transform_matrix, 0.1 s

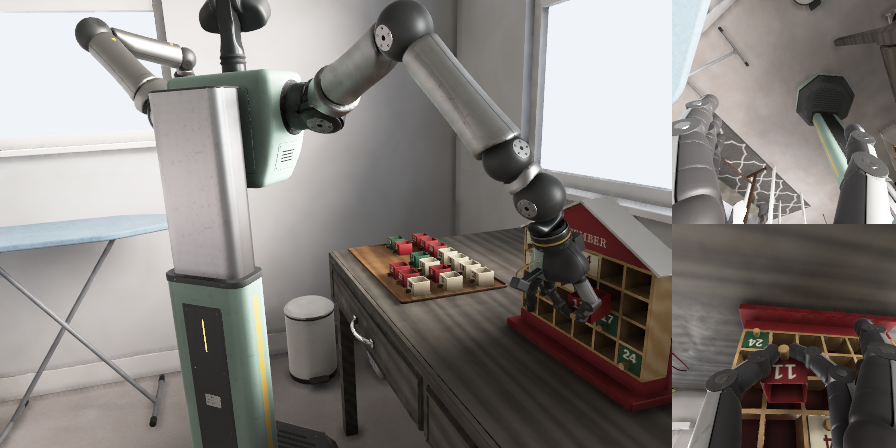R -123 -786 936, 27 -28 -92, 66 75 -3, 7, tips 0 -13 145, 23 78 145, 0 11 146, -23 86 142. L 358 430 1197, 0 0 -100, 0 -100 0, 126, tips 0 76 145, 23 -74 147, 0 -74 147, -23 -74 147. Base. Camera -964 -727 1303, 88 41 -24, 41 -91 -5
right matrix: -0.698 0.664 0.268 -0.123 0.604 0.747 -0.279 -0.786 -0.385 -0.032 -0.922 0.936; gripper: 0.007; thumb: 0.000 -0.013 0.145; index: 0.023 0.078 0.145; middle: 0.000 0.011 0.146; ring: -0.023 0.086 0.142
left matrix: 1.000 0.000 -0.001 0.358 0.000 -1.000 -0.001 0.430 -0.001 0.001 -1.000 1.197; gripper: 0.126; thumb: 0.000 0.076 0.145; index: 0.023 -0.074 0.147; middle: 0.000 -0.074 0.147; ring: -0.023 -0.074 0.147
base: 0.000 0.000 0.000

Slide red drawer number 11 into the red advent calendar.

right matrix: -0.697 0.665 0.268 -0.119 0.604 0.746 -0.279 -0.788 -0.386 -0.033 -0.922 0.938; gripper: 0.000; thumb: 0.000 -0.002 0.141; index: 0.023 0.077 0.146; middle: 0.000 -0.005 0.139; ring: -0.023 0.087 0.141
